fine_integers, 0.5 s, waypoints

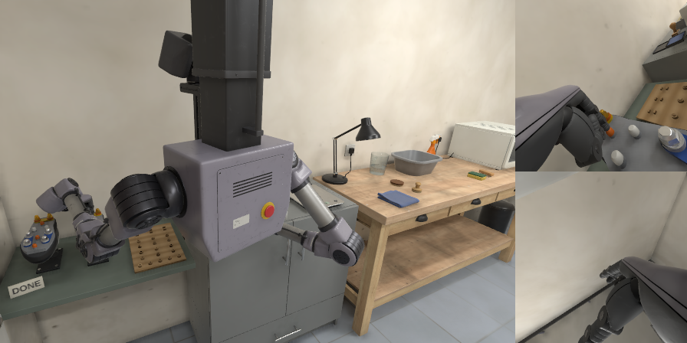R 238 -422 385, 2 -73 68, 82 40 41, 96, tips 15 -12 123, 26 105 124, 5 106 125, -16 106 122, -40 102 103. L 718 198 192, 26 -25 -93, -65 67 -36, 0, tips 21 -44 80, 21 -48 125, 5 -43 74, -11 -40 66, -27 -37 60. Base. Camera -567 438 813, 69 -64 -34, -67 -74 3
23833,-42226,38491,7456,4061,-8945,9600,1504,-1206,12306,2592,10543,12444,500,10634,12532,-1610,10619,12174,-3972,10203,10318,71837,19832,19176,-11214,27333,-5008,0,2073,-4435,8006,2051,-4842,12485,500,-4313,7446,-1131,-4020,6637,-2698,-3735,5984,0,0,0

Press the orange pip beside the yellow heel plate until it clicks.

23670,-42293,38515,7444,4073,-8953,9600,1499,-1201,12307,2592,10539,12445,500,10631,12533,-1610,10615,12175,-3972,10200,10320,71900,19794,20639,-11270,27458,-4840,0,2071,-4445,7995,2046,-4686,12480,500,-4289,7459,-1115,-3974,6686,-2693,-3737,5975,0,-6,0
